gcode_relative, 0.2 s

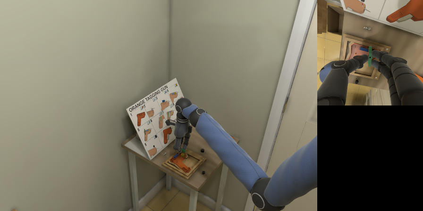R 649 -662 74, 2 -2 -100, -10 -99 2, 7, tips 0 -16 177, 15 13 179, -15 13 178. Base. Camera 372 378 1056, 30 -78 -56, -94 -35 -1

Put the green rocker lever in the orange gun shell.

G91 G1 X0.0 Y35.6 Z-4.2 A0.1 B0.1 C-10.0 S0.0
